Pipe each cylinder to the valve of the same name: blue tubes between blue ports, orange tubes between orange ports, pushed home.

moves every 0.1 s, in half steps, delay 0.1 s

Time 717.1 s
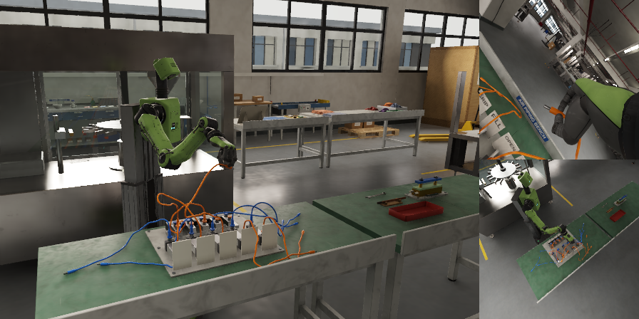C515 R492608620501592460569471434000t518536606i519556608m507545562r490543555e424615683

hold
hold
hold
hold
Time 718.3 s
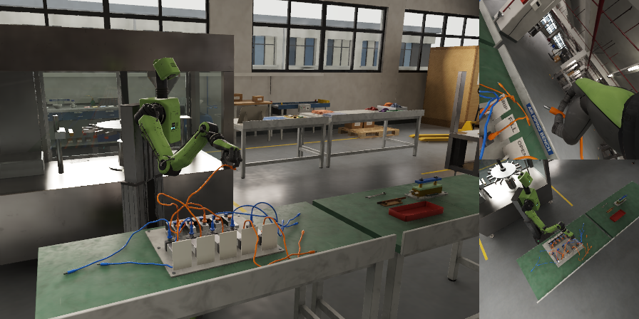C515 R499615639510587452581465454000t518536606i519556608m507545562r490543555e422629693

R511552588482468501500t501519489i504481486
R504558579479470502500t502521486i505479483
R500560570477470503500t503524484i506477481
R495560566476472505500t502520487i505480484m500500499r500500499
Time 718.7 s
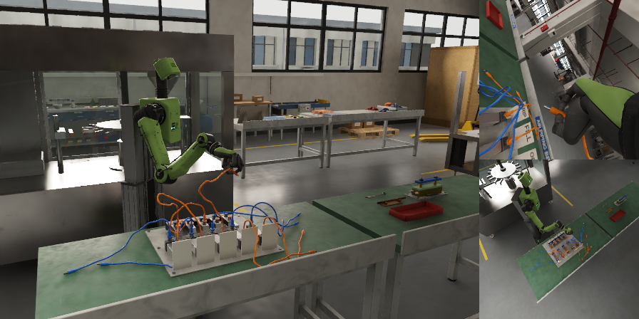C515 R500625655520580443589461477000t518536606i519556608m507545563r490543556e416639702

R490562561476474505500t501516491i504483488m500501498r500501498
R487564560474474504500t501512494i503486491m500500499r500501499
R483568563474474504500
R481572568474476504500t501513493r500500501
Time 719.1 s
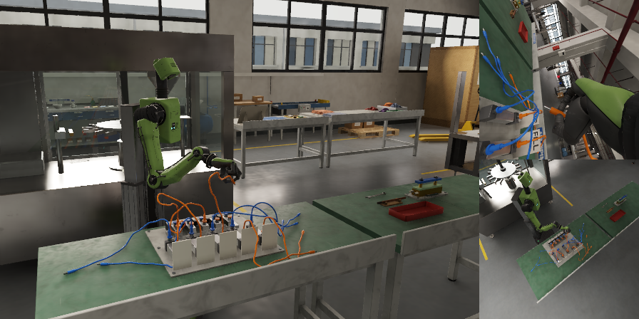C515 R498641669532567433593463506000t517536606i519556608m507545562r490544555e400652718

R475576570476478505500
R473576571475480506500
R476568559471482507500
R480560544468486508500
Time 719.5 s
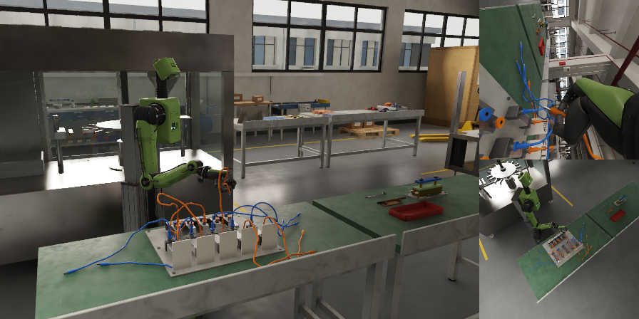C515 R493655682539556427592469525000t517536606i519556608m507545562r490544555e390657732

R490552522467488510500
R501542503466490511500
R510536487466492511500
R514532478466492511500
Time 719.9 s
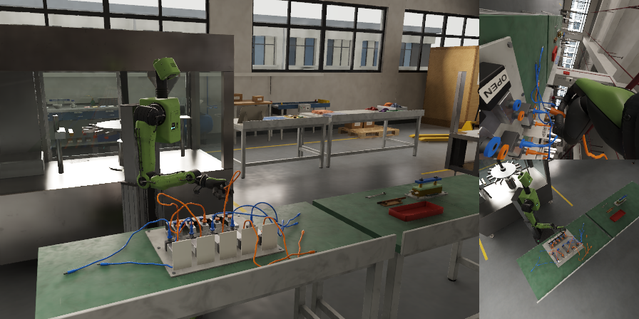C515 R492665684543537418590486540000t517536606i519556608m507545562r490544556e384658741

R517528472469494510500
R515524472474496510500
R511520474481496509500
R508512482487498505500
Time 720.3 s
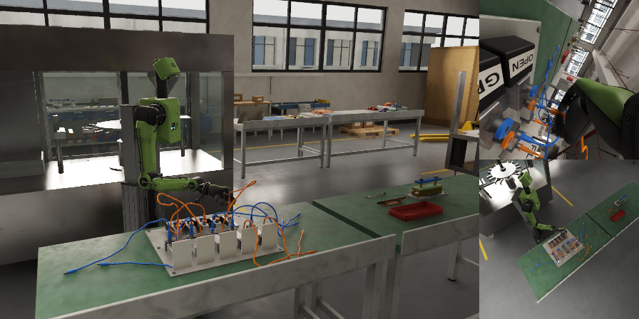C515 R495670678544523413589502545000t517536606i519556608m507545562r490544556e386658737

R504506491
R501502498497500501500
hold
hold
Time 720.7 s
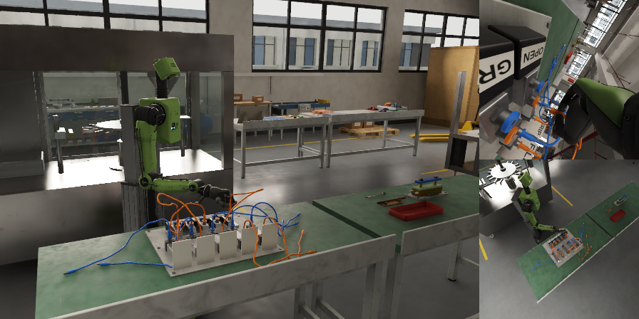C515 R496671677544521413589504546000t517536606i519556608m507545562r490544556e387658737

hold
hold
hold
hold
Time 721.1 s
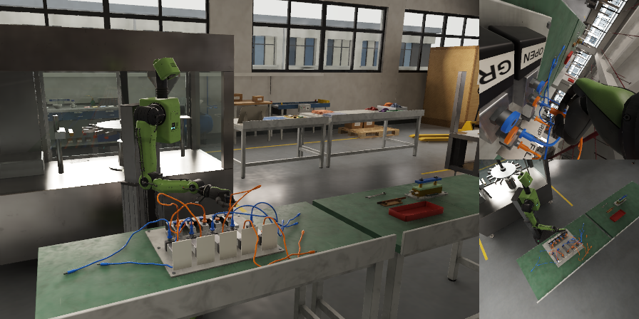C515 R496671677544521413589504546000t517536606i519556608m507545562r490544556e387658737

hold
hold
hold
hold
hold
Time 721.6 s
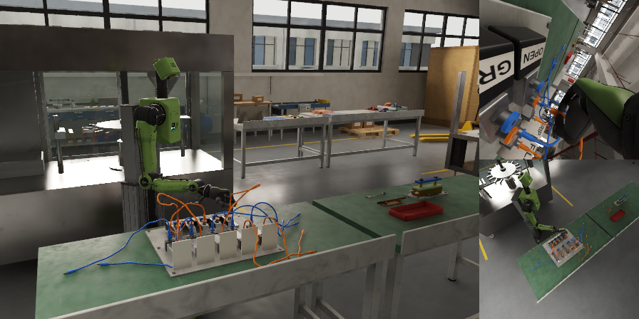C515 R496671677544521413589504546000t517536606i519556608m507545562r490544556e387658737

hold
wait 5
R500502500502500496500
R500506500503500493500
R498508499504502491500
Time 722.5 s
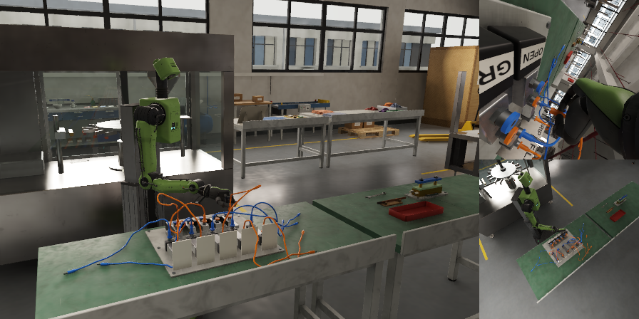C515 R496671677544521413589503545000t517536606i519556608m507545562r490544556e387658737

R498508499507502490500
R499510502
R499512502501500498500
R500510500
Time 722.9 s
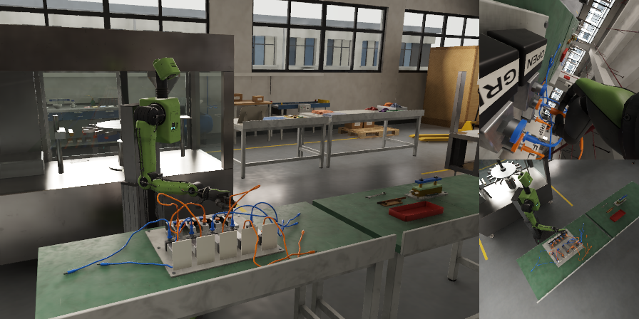C515 R496674677545522413589496545000t517536606i519556608m507545562r490544556e386658737

R500512500
R500512500
R500510500
R500512500
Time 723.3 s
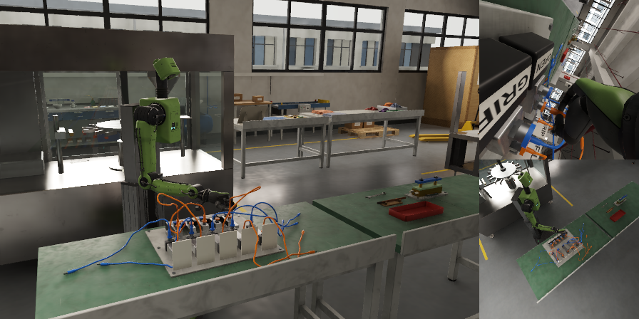C515 R496676677545521413589496545000t517536606i519556608m507545562r490544556e386658737

R500514500t503514492i503485490m500500501r500499500
R498516499t504519489i504481486
Rt505521486i505479483
Rt506524484i506477481
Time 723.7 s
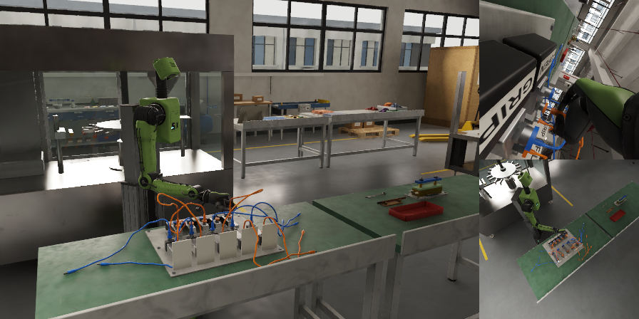C515 R496677677545521413589495545000t516536606i519556608m507545562r490543556e387658737

Rt506526481i506475478
Rt506527480i507474477
hold
hold
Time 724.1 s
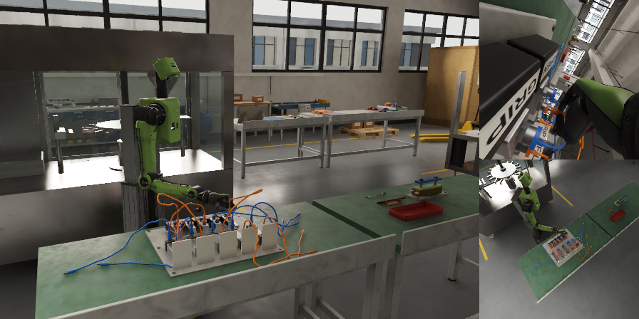C515 R495677677545521413589496545000t516536606i519556608m507545563r490543556e386658737

hold
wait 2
R500508500
R500512500
R498516499
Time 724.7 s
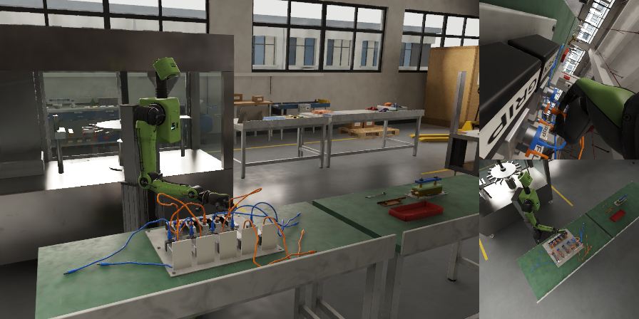C515 R495677677545521413589496545000t516537606i519556608m507545563r490543556e386658737

R496520498
R496522498
hold
hold
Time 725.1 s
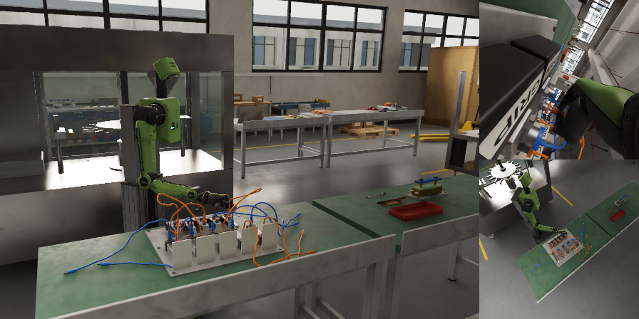C515 R495678677545520413589495545000t516537606i518556608m507545563r490543556e386658737

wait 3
R496522498
R495524498
R493528497
R493532497
R491534496
